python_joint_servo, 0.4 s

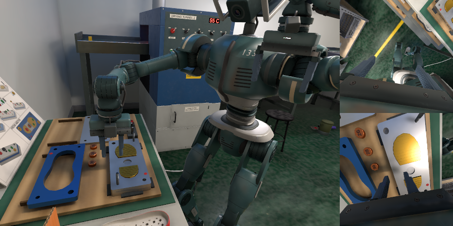R joints 73 26 -73 81 -107 97 -8, 526 -124 80, 0 0 -100, -86 50 0, 40. L joints 122 56 -69 136 -42 106 -89, 215 193 334, 0 0 -100, 0 -100 0, 110. Torso joints 386. Base. Camera 772 347 444, -66 -63 -40, -71 70 6
right.servo_j([1.273, 0.449, -1.273, 1.410, -1.863, 1.690, -0.140])
right.gripper.move(0.040)
left.servo_j([2.122, 0.984, -1.201, 2.380, -0.727, 1.855, -1.554])
left.gripper.move(0.110)
torso.move(0.386)
base.move(0.000, 0.000, 0.000)

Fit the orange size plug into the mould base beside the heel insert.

right.servo_j([1.301, 0.560, -1.309, 1.409, -1.818, 1.647, -0.857])
